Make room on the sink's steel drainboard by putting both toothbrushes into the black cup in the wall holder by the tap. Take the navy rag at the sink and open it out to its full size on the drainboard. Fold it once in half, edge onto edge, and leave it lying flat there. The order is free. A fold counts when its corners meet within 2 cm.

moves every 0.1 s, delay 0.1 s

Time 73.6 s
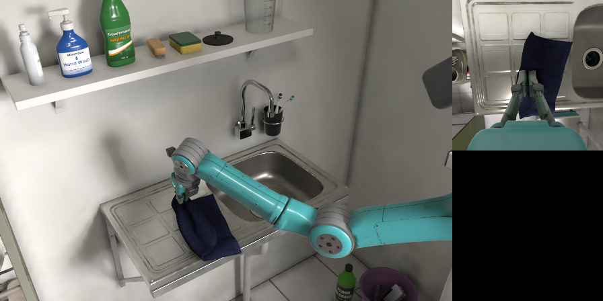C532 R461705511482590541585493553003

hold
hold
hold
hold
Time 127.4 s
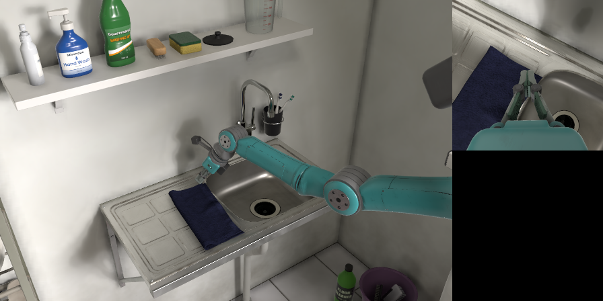C532 R472725561450583525547501588000

R503508507
R503505506
R503503504
R502501502
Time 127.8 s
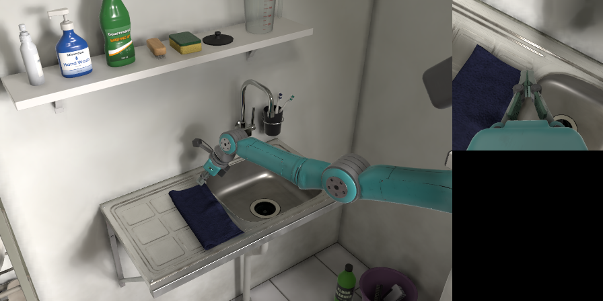C532 R473730565451583526547500588000

hold
hold
hold
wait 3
R502495498
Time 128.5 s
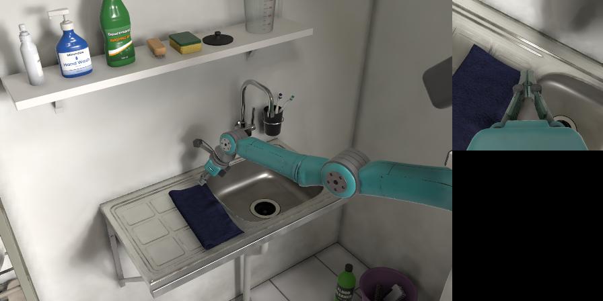C532 R473730566451583526547500588000

R502491497500500500510
R503484494500500500508
R505476488500500500515
R509472479
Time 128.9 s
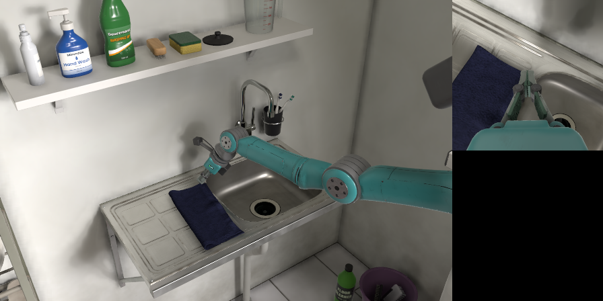C532 R473727564451583526547500588000

R512470472500500500519
R513471469
R513474468
R511481473
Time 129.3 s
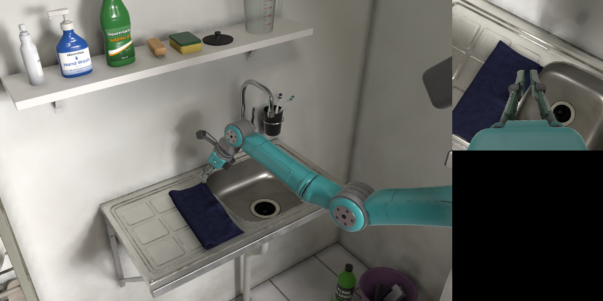C532 R477715554451583526547500588017

R507487481
R504493490
hold
hold
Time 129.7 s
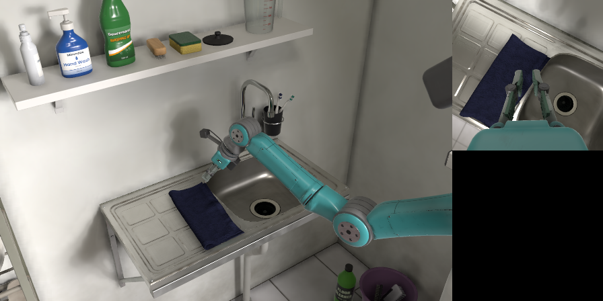C532 R480709545451583526547500588019

R503498494500501500503
R505497487499502500512
R508495476499504499500
R511494467498506498522
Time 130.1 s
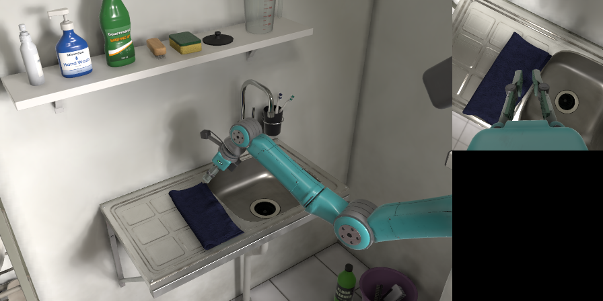C532 R481709542451583526548501588022

R514493457498508497500
R517492451498509497518
R517491447498510497500
R517492447498510497518
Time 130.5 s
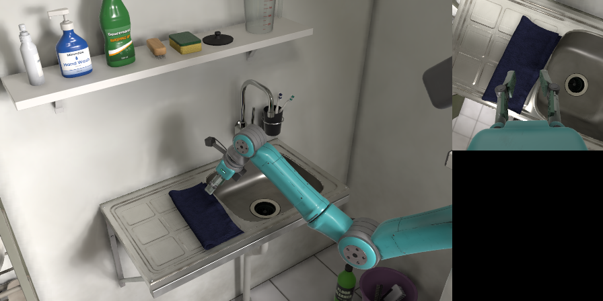C532 R487706525457585529558501582052

R517492447498509497500
R517492449498509498514
R516492454499508498500
R513493462499506498505
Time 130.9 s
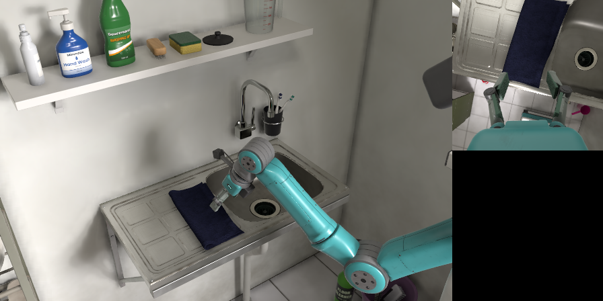C532 R494703502464587533569501572077

R509495473499504498500
R506496483500503499500
R503498491
R502499497
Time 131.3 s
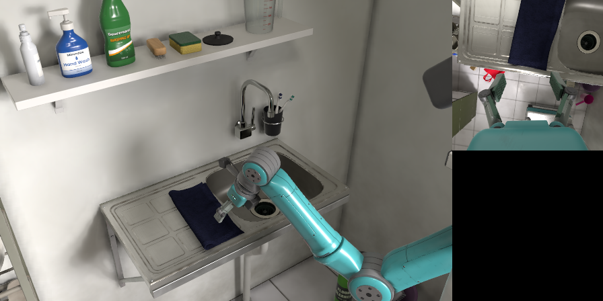C532 R497701490468588535574500567082

hold
hold
hold
hold
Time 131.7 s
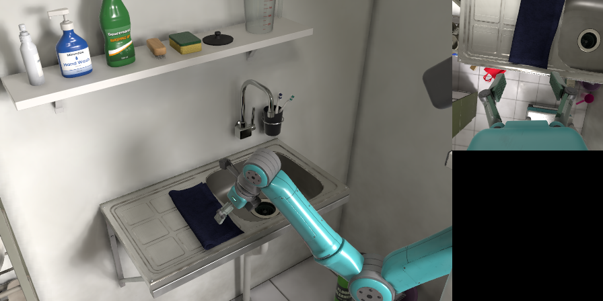C532 R497701489468588535574500567082

hold
hold
hold
hold
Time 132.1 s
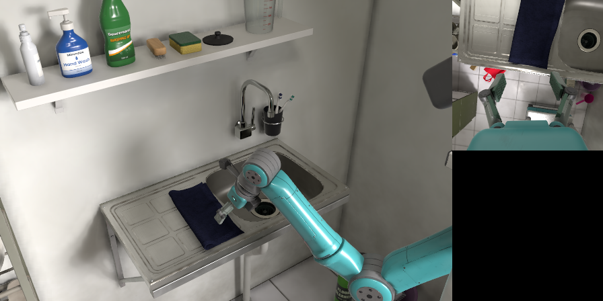C532 R497701489468588535574500567082

done
